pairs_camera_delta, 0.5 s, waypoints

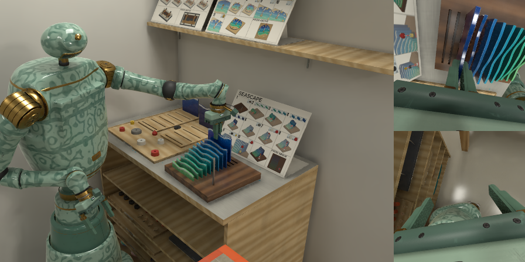R -376 365 1444, 45 87 20, -36 38 -85, 110. L 90 21 1593, 0 91 41, -79 25 -56, 6. Base. Camera 1707, 1 -91 -41

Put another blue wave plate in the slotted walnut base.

R: position x=+0 y=+0 z=+0 | L: position x=+0 y=+4 z=+3 rotation rx=-1.5 ry=+0.8 rz=-0.4 grip=-5 | base forward=+0 left=+0 turn_left=+0.0
